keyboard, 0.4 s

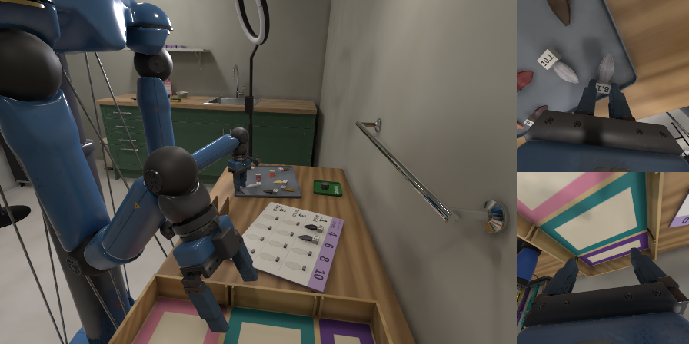R -31 351 309, 41 89 -18, 40 0 92, 94. L -71 512 1039, 0 100 0, -66 0 -75, 25. Base. Camera 540, 1 39 92, 100 -2 0

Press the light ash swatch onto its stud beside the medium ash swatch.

L> r10 i1 l1 x13
